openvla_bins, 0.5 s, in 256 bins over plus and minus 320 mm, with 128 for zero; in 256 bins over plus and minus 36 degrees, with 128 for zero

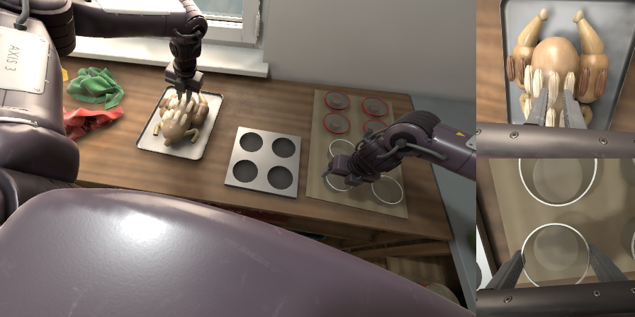R 321 60 644, 4 34 94, 96 24 -13, 86. L -193 -219 731, -25 40 88, 94 32 13, 20. Base. Camera 662, 0 -47 -89

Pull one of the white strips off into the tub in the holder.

98 105 123 127 106 85 185 128 128 128 128 128 128 45 128 128 128
